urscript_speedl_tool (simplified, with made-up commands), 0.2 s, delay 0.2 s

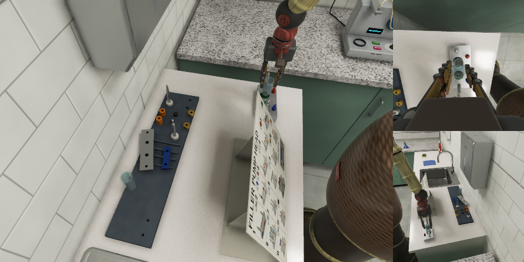R 265 662 716, 2 100 9, 99 0 -16, 35. Base. Camera 779, -1 81 59, 100 1 0

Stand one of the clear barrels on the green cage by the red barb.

speedl(in_tool([0.000, 0.000, 0.000, 0.00, 0.00, 0.00]), a=5)
rq_move(199)
set_base([0.000, 0.000, 0.00])
